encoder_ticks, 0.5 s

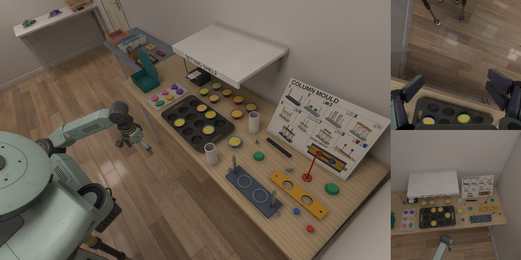R joints -85 108 59 126 56 102 130, 530 86 990, 0 0 -100, 0 100 0, 120. Torso joints 593. Base. Camera 238 -590 1764, 48 48 -73, 55 -82 -18
1078,3280,2718,3487,2688,3208,3528,120,593,0,0,2048

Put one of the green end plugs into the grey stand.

1079,3280,2720,3486,2689,3208,3528,120,593,56,-70,2050
